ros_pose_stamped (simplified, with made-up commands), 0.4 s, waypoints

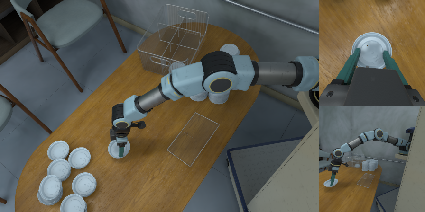R 930 -189 60, 24 2 -97, 8 -100 0, 55. Camera 742 303 1096, 0 -54 -84, -99 14 -9
pose: {position: {x: 0.9300, y: -0.1885, z: 0.0601}, orientation: {x: -0.992, y: -0.040, z: -0.123, w: 0.005}}
gripper: {position: 0.0552}

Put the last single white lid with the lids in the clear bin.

pose: {position: {x: 0.8797, y: -0.2523, z: 0.1033}, orientation: {x: -0.992, y: -0.040, z: -0.122, w: 0.006}}
gripper: {position: 0.0568}
